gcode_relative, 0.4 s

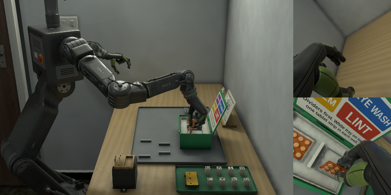R 415 -562 109, -25 18 -95, 73 -61 -30, 2, tips 15 39 125, 24 55 126, 6 56 126, -10 42 57, -22 41 52. L 480 176 176, 39 -14 -91, -86 30 -42, 58, tips 15 -10 124, 24 -83 125, 6 -83 125, -10 -40 66, -21 -39 60. Base. Camera -517 -1656 778, 50 79 -35, 84 -54 -2

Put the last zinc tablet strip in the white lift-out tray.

T1 G91 G1 X0.9 Y-0.6 Z-5.4 A1.3 B1.5 C0.0 S0.0
